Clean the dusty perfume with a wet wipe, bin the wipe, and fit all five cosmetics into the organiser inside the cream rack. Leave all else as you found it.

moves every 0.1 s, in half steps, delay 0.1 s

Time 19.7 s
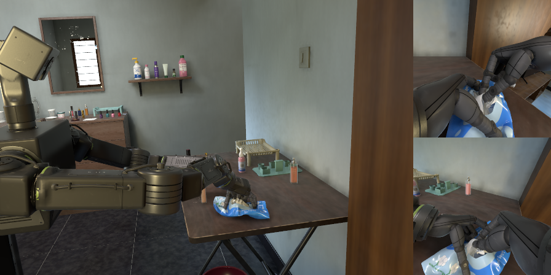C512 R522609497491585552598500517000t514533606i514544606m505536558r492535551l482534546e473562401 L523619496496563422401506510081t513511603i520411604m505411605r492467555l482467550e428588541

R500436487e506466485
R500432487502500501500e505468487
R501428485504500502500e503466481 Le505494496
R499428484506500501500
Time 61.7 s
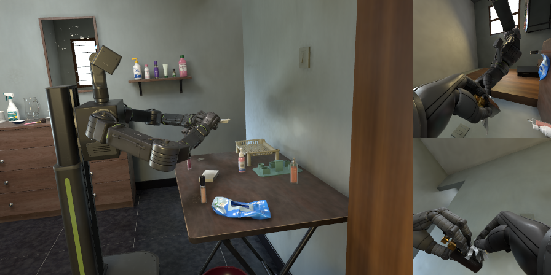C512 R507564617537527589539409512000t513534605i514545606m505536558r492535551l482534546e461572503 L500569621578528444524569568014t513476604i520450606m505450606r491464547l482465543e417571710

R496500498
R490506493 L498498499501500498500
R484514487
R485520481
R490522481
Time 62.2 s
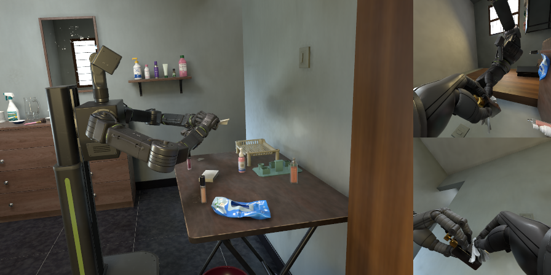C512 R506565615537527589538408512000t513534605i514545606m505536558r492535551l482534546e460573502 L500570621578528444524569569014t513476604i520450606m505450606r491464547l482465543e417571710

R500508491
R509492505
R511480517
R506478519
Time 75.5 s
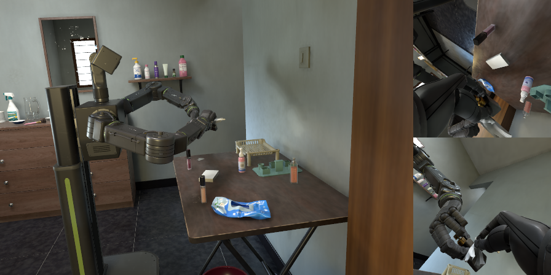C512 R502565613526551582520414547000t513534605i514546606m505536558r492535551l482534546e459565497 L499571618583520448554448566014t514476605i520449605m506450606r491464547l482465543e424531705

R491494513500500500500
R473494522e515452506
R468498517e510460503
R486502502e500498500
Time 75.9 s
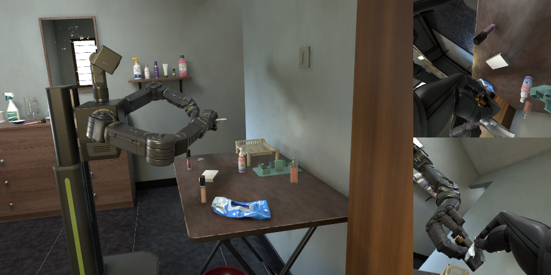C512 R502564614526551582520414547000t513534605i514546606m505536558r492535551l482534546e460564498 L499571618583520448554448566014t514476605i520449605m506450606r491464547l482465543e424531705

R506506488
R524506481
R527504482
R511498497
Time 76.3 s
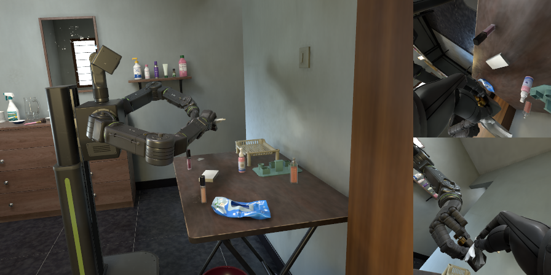C512 R502565613526552582521414548000t513534605i514546606m505536558r492535551l482534546e459566498 L499571618583520448554448566014t514476605i520449605m506450606r491464547l482465543e424531705

R491494513
R473494522
R468498517
R486502502
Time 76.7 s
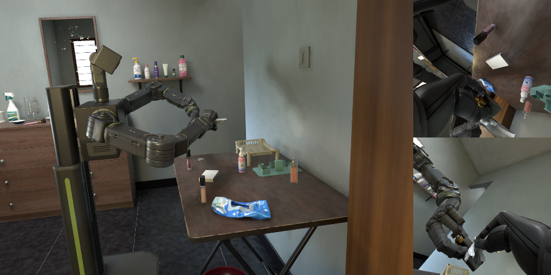C512 R502564614526551582520414547000t513534605i514546606m505536558r492535551l482534546e459565498 L499571618583520448554448566014t514476605i520449605m506450606r491464547l482465543e424531705

R506506488
R524504481
R527502482
R511498497
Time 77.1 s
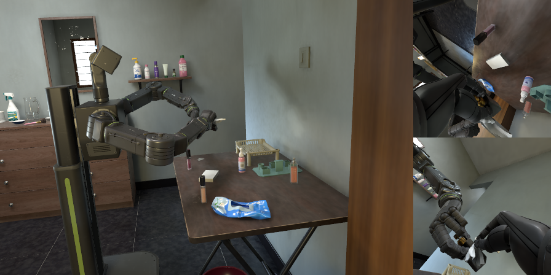C512 R502565613526552582520414548000t513534605i514546606m505536558r492535551l482534546e459566498 L499571618583520448554448566014t514476605i520449605m506450606r491464547l482465543e424531705

R491496513
R474494520
R470498518
R485502503
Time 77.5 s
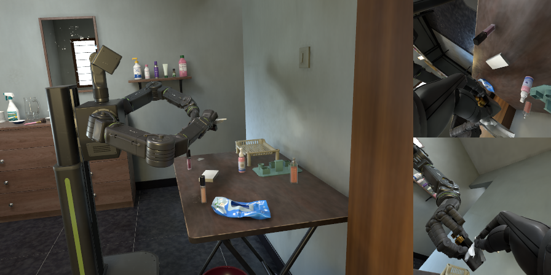C512 R502564614526551582521414547000t513534605i514546606m505536558r492535551l482534546e459565498 L499571618583520448554448566014t514476605i520449605m506450606r491464547l482465543e424531705

R504506488
R517504484
R522502484
R515500492
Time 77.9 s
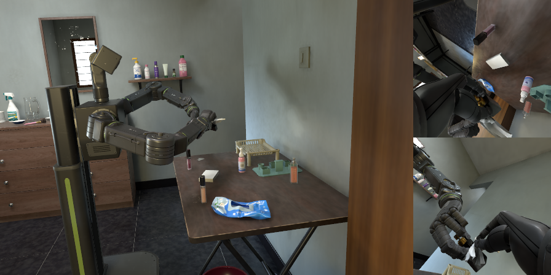C512 R501565613526551582521414547000t513534605i514546606m505536558r492535551l482534546e459566497 L499571618583520448554448566014t514476605i520449605m506450606r491464547l482465543e424531705

hold
hold
hold
hold
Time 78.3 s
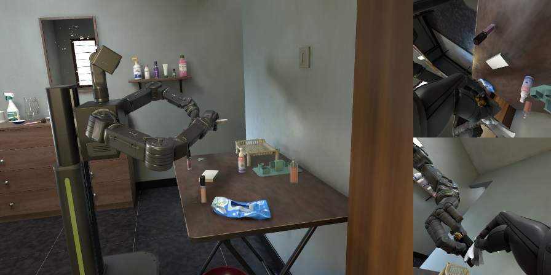C512 R504565612526552582521414548000t513534605i514546606m505536558r492535551l482534546e458569498 L499571618583520448554448566014t514476605i520449605m506450606r491464547l482465543e424531705

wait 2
R493482487
R486466470 L497498501497500501500
R473458448 L500500504488496505500
R459470431503502499500 L501504512478490511500
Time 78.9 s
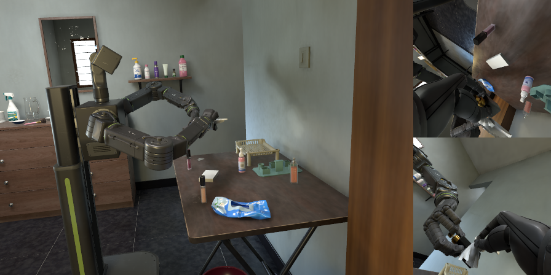C512 R503563610526552582521414548000t513534605i514546606m505536558r492535551l482534546e457567496 L499571618583520448554448566014t514476605i520449605m506450606r491464547l482465543e424531705

R447502428504504500500 L503508515468486517500
R438534432507504499500 L502510517465484520500
R435556437507504499500 L504512518463482519500
R436566440507502499500 L503510520463482519500
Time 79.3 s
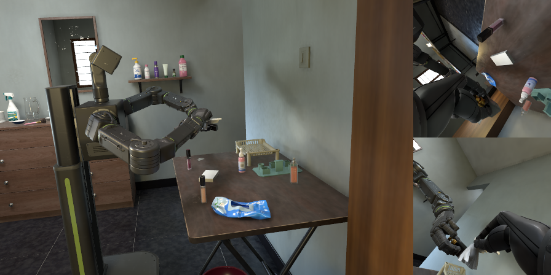C512 R495561598528549582521413545000t513534605i514546606m505536558r492535551l482534546e447570485 L500573620585520451553465577014t513476605i520449605m506450606r491464547l482465543e422539709

R436568440507502499500 L503510520463482519500t502480493m499510495
R435568437509504500500 L503508520462482521500
R435568437509506500500 L503508520462482521500
R436570436506506501500e348596520 L503506520462482521500
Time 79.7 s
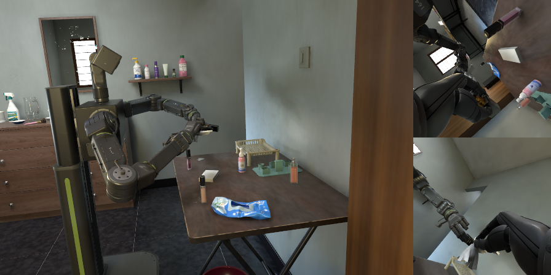C512 R484573587530546584522411540000t513534605i514546606m505536558r492535551l482534546e426590481 L501575624588520456546491588014t514476605i520449605m506450606r491464547l482465543e419550712

R438572437506506501500e345582530 L503506520465482520500
R440574438505508503500e345562539 L502506521464482522500
R440578442504510505500 L502506521464482522500
R443580446503512508500 L502504521466482523500
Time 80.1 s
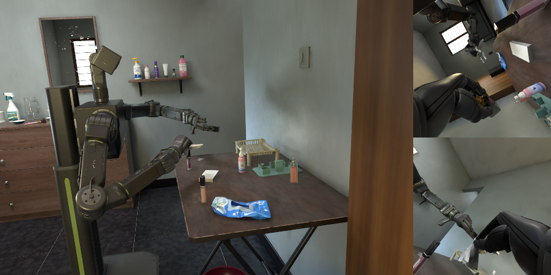C512 R473585576533542585524410536000t513534605i514546606m505536558r492535551l482534546e399604485 L502576628589523461536517592014t514476605i520449605m506450606r491464547l482465543e415559713

R444584451499516511500 L502504521467480524500
R447588455497518514500 L502502521467480524500
R451592459495522518500 L502502521467480526500
R454594463494524520500 L503502524467482526500
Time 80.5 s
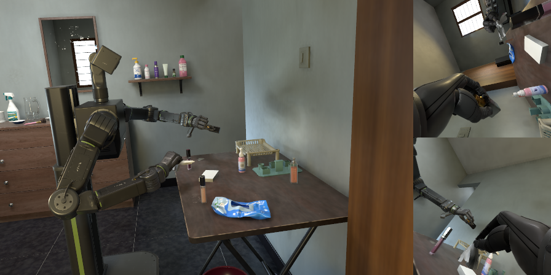C512 R463600567538544582532411532000t513534605i514546606m505536558r492535551l482534546e374607493 L503577632589529466520541589014t514476605i520449605m506450606r491464547l482465543e412566714

R457594469493526523500e411482546 L503500524468482526500
R462592474492526525500e423482544 L503500524468480526500
R467586481492528525500e439480536 L501498523470480527500
R472582484490528524500e451480529 L501498523470480527500
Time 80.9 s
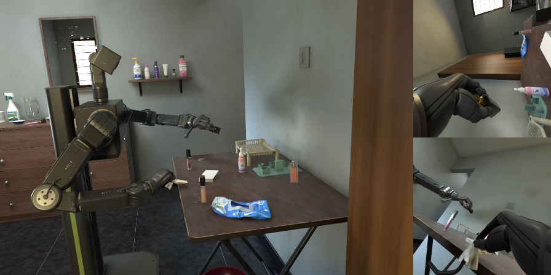C512 R456617561544552574549418529000t513534605i514546606m505536558r492535551l482534546e357604501 L504578637587538470502560580014t514476605i520449605m506450606r491464547l482465543e408572714

R475578487489528526500e460482525 L501496523470482527500
R479576489489526526500 L501496525469482529500
R480574492489526526500 L502496526471482530500
R482576491490526524500 L502496526473482531500
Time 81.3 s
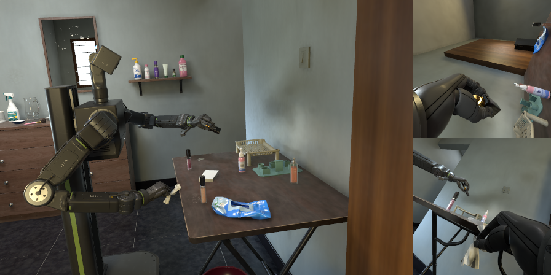C512 R452632558547563562565428524000t513534605i514546606m505536558r492535551l482534546e349601506 L504578641583548472481572566014t514476605i520449605m506450606r491464547l482465543e405576714

R484576492490526524500 L502494526475482532500
R488580492489528526500 L500496527475482532500
R497582494489528526500 L500494527475482532500
R507586495487528525500 L501494528474484534500
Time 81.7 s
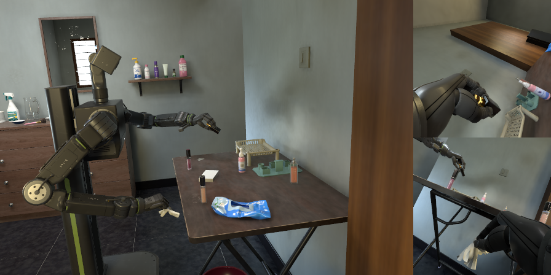C512 R449646556546573551579440515000t513534605i514546606m505536558r492535551l482534546e347601509 L505578646575559471459576550014t514476605i520449605m506450606r491464547l482465543e403576715

R523590499486526522500 L501490528474484534500
R537592503487524520500 L501492528475484535500
R553588507487520516500 L501490530475484535500
R564580511489516512500 L501492530477484535500
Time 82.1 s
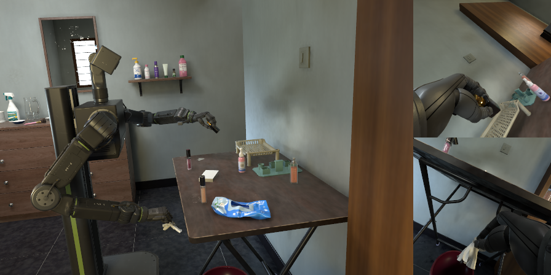C512 R453663556542583537588453505000t512534605i514546606m505536558r492535551l482534546e354606508 L505577651565569468439572533014t514476605i520449605m506450606r491464547l482465543e402573716

R577570513489512508500e595554504 L500490531477486535500
R583564514491508504500 L501490530476486537500
R587558515492506503500 L500488531476486537500
R588556516492504503500 L500488531478488538500
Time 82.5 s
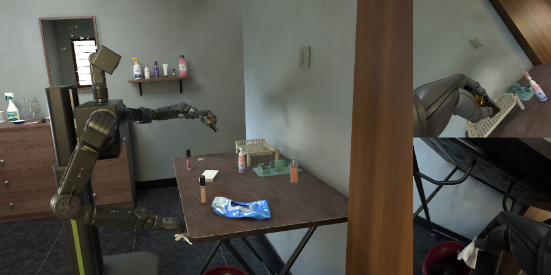C512 R466677558540587529591458500000t512534605i514546606m505536558r492535551l482534546e369617511 L505576657551577462422560517014t514476605i520449605m506450606r491464547l482465543e402568717

R590554517492504503500 L500488531479488536500
R589556519492504503500 L500490531478488538500t500480493m499509496
R590556517493506501500 L500488531480488539500
R588554516493506501500e585526580 L498488530480490539500
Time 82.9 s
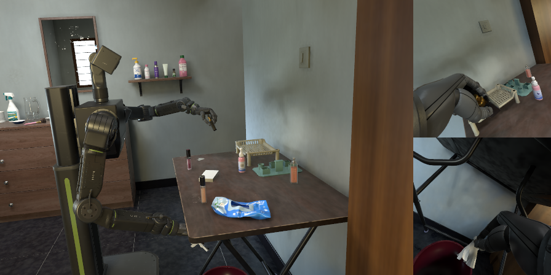C512 R483687561540589524591459500000t512534605i514546606m505536558r492535551l482534546e385624519 L504575662535582454409541503014t514476605i520449605m505450606r491464547l482465543e403564718

R588554516493506501500e589518584 L498486530480490539500
R586554517492506503500e600508576 L497488532480490539500
R572550517494504503500e603498549 L500488531481492537500
R558540514495504502500e597490521 L500488527483492534500
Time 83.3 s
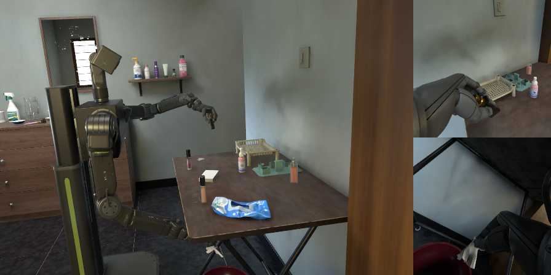C512 R499697564540590518591459499000t512534605i514546606m505536558r492535551l482534546e401628534 L504573668518582445402517493014t513476605i520449605m505450606r491464547l482465543e406562717

R536524505496502500500 L498490517489494521500
L496494507494498511500
hold
hold
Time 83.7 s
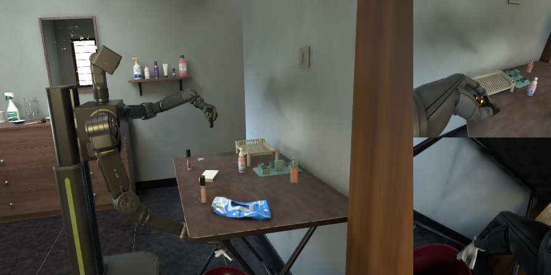C512 R507703566540590515592460498000t512534605i514546606m505536558r492535551l482534546e413627537 L504572672507579439401500488014t513476605i520449605m505450606r491464547l482465543e408561716

L499498497
hold
hold
hold
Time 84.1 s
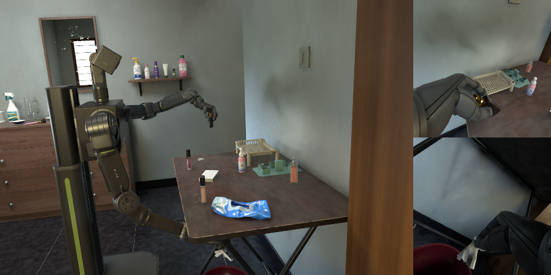C512 R507703566540590515592460498000t512534605i514546606m505536558r492535551l482534546e414627537 L504572672507579439401500489014t513476605i520449605m505450606r491464547l482465543e408561716

hold
Ri501492498
Rt500499500i500502501m500500505
Rt500483502i501516502m499504524r500500501
Rt500468501i502536500m499523541r500500502l500500501
Rt500462499i505538499m500545542r500499503
Rt501470497i504531497m501549525r500499503l500500502
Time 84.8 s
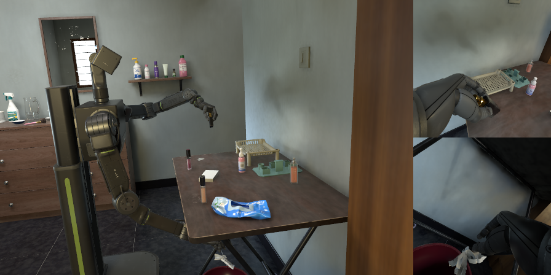C512 R507703566540590515592460498014t512521607i514557608m504539580r492535552l482534546e413627537 L504572672507579439401500489014t513476605i520449605m505450606r491464547l482465543e408561716

Rt500482496i505517496
Ri503509498m501516500
Rm500506499r500500501l500500501
hold
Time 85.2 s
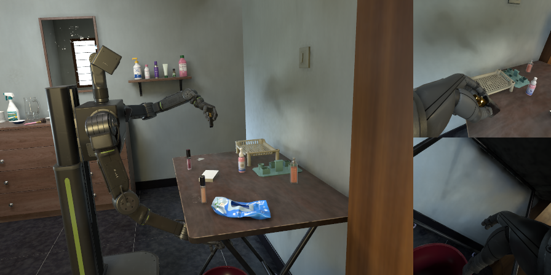C512 R507703566540590515592460498081t513491604i520588605m505587606r492534555l482534548e413627537 L504572672507579439401500489014t513476605i520449605m505450606r491464547l482465543e408561716

Rt500499500
hold
hold
Rl500499501
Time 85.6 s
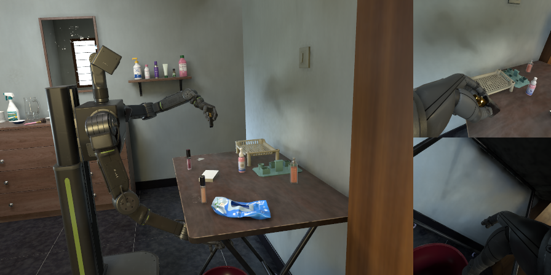C512 R507703566540590515592460498081t512489603i520587605m505590605r492534556l482534549e413627537 L504572672507579439401500489014t513476605i520449605m505450606r491464547l482465543e408561716

hold
hold
hold
R494498499i500499500m500499500l501500500
R471494494504500497500t500506501i500494500m500493500
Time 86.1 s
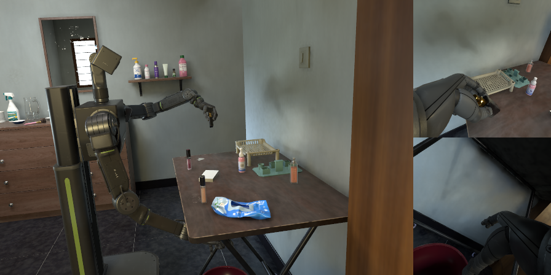C512 R507703566540590515592460498081t512489603i520587605m505590605r492534556l482533550e413627537 L504572672507579439401500489014t513476605i520449605m505450606r491464547l482465543e408561716

R441492488505500494500t500511501i500489500m500488500
R409488480510498489500t500511501m500487500
R386484477511498488500t500513500i500490499m500488500
R374482478514498487500t500512500i500495500m500489500
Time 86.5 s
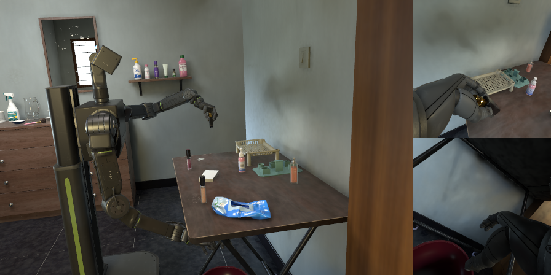C512 R496701563543588518590456497064t513500605i520576605m505577605r492534556l482533550e405628532 L504572672507579439401500489014t513476605i520449605m505450606r491464547l482465543e408561716

R371482476515498485500t500506500i500494500m500495500
R371482476515498485500t500505500i500495500m500495500 Lt502480493i498512496m500509496
R369482475515498485500t500504500i500496500m500499500r500500499e434468432
R369482475515498485500t500502500i500498500m500498500r499500500e437466443
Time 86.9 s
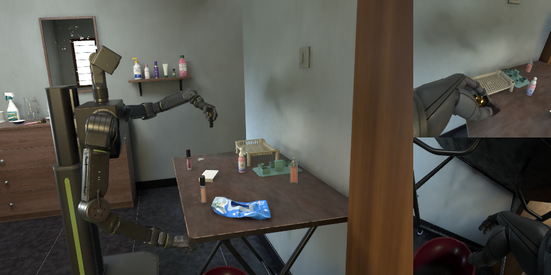C512 R474698560550583525586449494048t513509605i520569605m505569605r492534556l482533550e389625517 L504572672507579439401500489014t513476605i520449606m505450606r491464547l482465543e408561716

R371480476515496485500t500503500i500498500m500498500r500500499e442466450
R374472473515496488500t500501500i500500501m500499500r500500501
R380462472516496490500t499500500i500500501
R400438467516494499500t500499500i500501500
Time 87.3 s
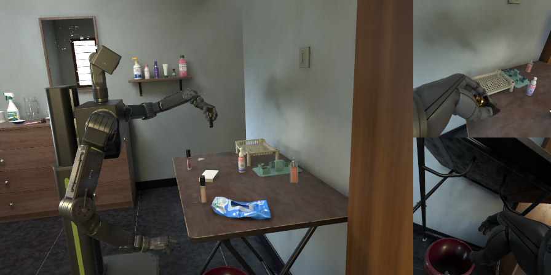C512 R451693555556576533582444491043t513512604i520567606m505567605r492534556l482533550e378618507 L503572672507579439401500489014t514476605i520450606m506450606r491464547l482465543e408561716

R426414464517494506500
R465394464514492516500r500500499
R500382466513492523500e481404409
R526376471510490528500
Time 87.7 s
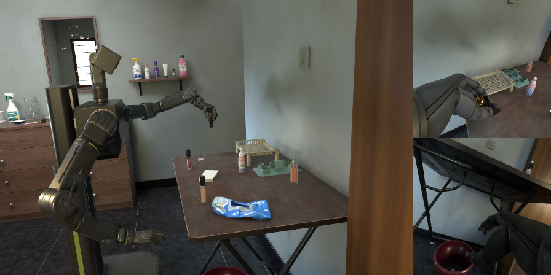C512 R439678549550576541586450489044t513511604i520568605m505568605r492534556l482533550e370605493 L503572672507579439401500489014t514476605i520450606m506450606r491464547l482465543e408561716

R541374474509490530500
R548374477509488530500e550398416
R549380480510488528500e593388411
R538404488509490522500e602400429
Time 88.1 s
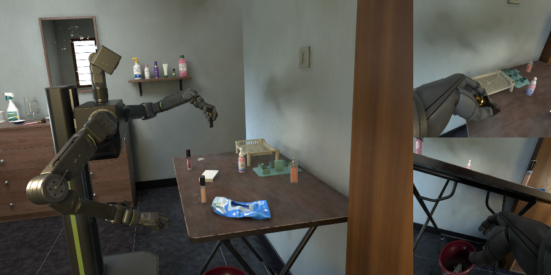C512 R446656544532582548594468492044t513511604i520568605m505568605r492534555l482533550e372588478 L503572672507579439401500489014t514476605i520450606m506450606r491464547l482465543e409561716

R527432491505494516500
R519452494503496513500e558442474
R516460495503496513500e500470491
R515464492501498512500e437506513
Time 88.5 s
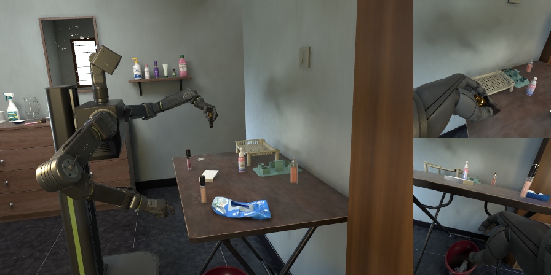C512 R451644542520583552598479496044t513511604i520568605m505568605r492534555l482533550e388572467 L504572672507579439401500489014t514476605i520450606m506450606r491464547l482465543e408561716

R517456489503498511500e399528529
R523442490506498510500e417528529
R528430490507496513500e451516520 Lt503480493m499508497
R531428491506496514500e485502503
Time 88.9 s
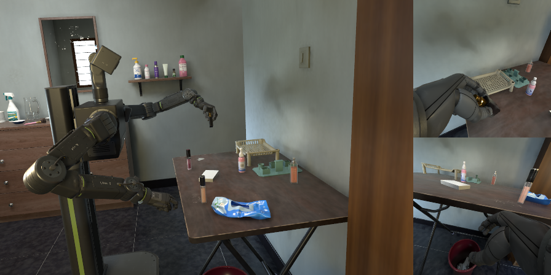C512 R455636541513583554599487496044t513511604i520568605m505568605r492534555l482533550e376573470 L503571672507579439401500489014t514476605i520450606m506450606r491464547l482465543e408561716

R539420491507498517500e518488491
R543420491508500515500e537482485
R536444496m501506501e534486486
Rm501509502e522496493
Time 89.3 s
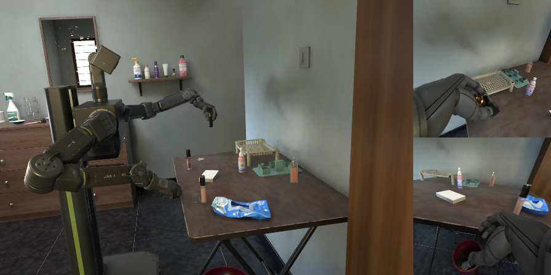C512 R461622539505582557600496496042t513511604i520568605m505563605r492534555l482533550e376572470 L503571671507579439401500489014t514476605i520449606m505450606r491464547l482465543e408561716

Rm500505501
Rm500505500
hold
hold
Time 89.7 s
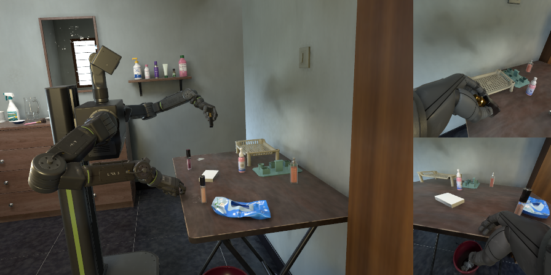C512 R462620539504582557600497497045t513511605i520568605m505568605r492534555l482533550e379572469 L503571672507579439401500489014t514476605i520449606m505450606r491464547l482465543e408561716

Rm500499500
R498496499 L498496499
R498486499e500488500 L498486499e500484500
R498472499m500499500e502472501 L498470499e500468500
R498454499e502456501 L497454501e500454500
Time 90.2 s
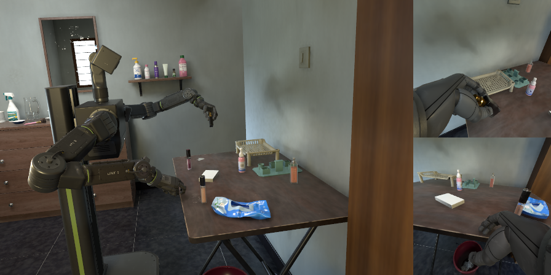C512 R462619539504582557600498497045t513511604i520568605m505568605r492534555l482533550e379571469 L504570671507579439401500489014t514476605i520449606m505450606r491464547l482465543e408561716

R498442499e501446498 L497440501e503448499
R498440499e501446498 L497438501e503448499
R497446501e501450498 L498444499e503450499
R497450501e500454500 L498450499e503454499
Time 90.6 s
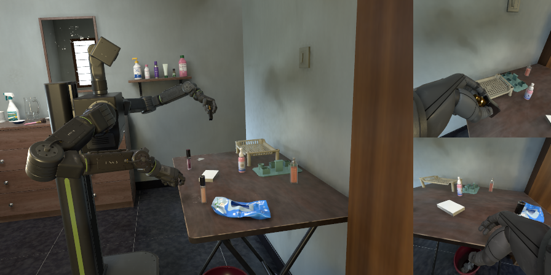C512 R462609539504582557600498497045t513511604i520568605m505568605r492534555l482533550e379562469 L503560672507579439401500489014t514476605i520449606m505450606r491464547l482465543e409552716

R498452499e500454500 L498452499e501454498
R498452499e502452501 L498452499e500452500
R498450499e502450501 L498448499e500450500
R498454499e503452499 L497452501e500450500
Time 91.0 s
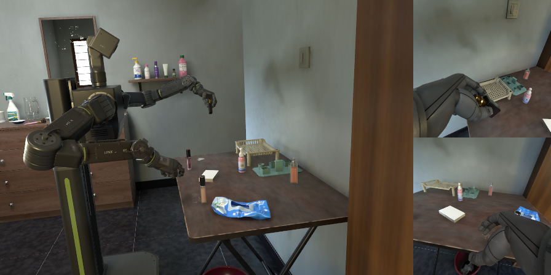C512 R462601539504582557600498497045t513511604i520568605m505568605r492534555l482533550e378554469 L504552672507579439401500489014t514476605i520449606m505450606r491464547l482465543e409543716

R498466499e504458500 L497464501e497458501
Re504474500
hold
hold
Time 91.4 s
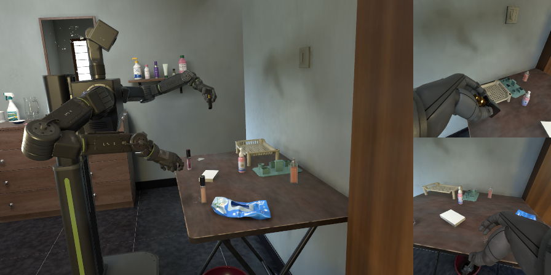C512 R462595539504582557600498497045t513511604i520568605m505568605r492534555l482533550e379546469 L504546672507579439401500489014t514476605i520449606m505450606r491464547l482465543e408536716

L498498499
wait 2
R522488491503508499500e506522505
R549478483504518500500
R579466473505528498500
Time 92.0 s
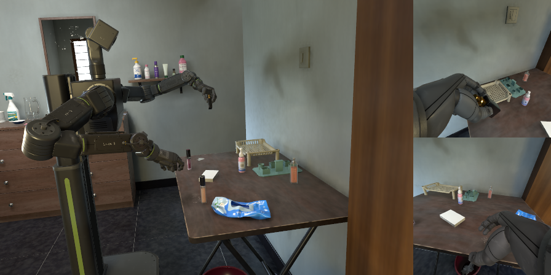C512 R463595539504582558600498496045t513511604i520568605m505568605r492534555l482533550e379547469 L504546672507579439401500489014t514476605i520449606m505450606r491464547l482465543e408535716

R593460467506536497500
R600456464508540497500
R597454465509542496500
R584452467509544496500
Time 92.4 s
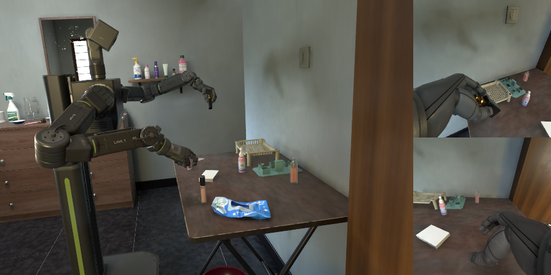C512 R479589533516579559597498476045t513511604i520568605m505568605r492534555l482533550e387553470 L504546672507579439401500489014t514476605i520449606m505450606r491464547l482465543e408536716

R568452468507544495500e552516504
R550452469507546495500e540514505
R537454472509544496500
R527452474509544496500
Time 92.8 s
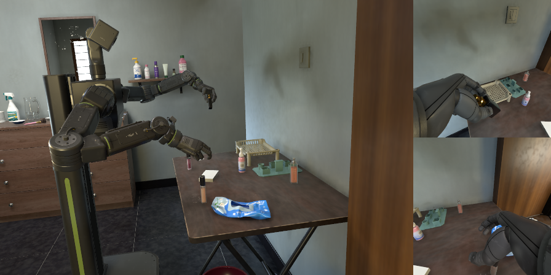C512 R494580528533576556587498451045t513511604i520568605m505568605r492534555l482533550e397556470 L504546672507579439401500489014t514476605i520449606m505450606r491464547l482465543e408535716

R522452475508544497500
R515456479506542497500
R511462483506536497500
R505474487504522497500
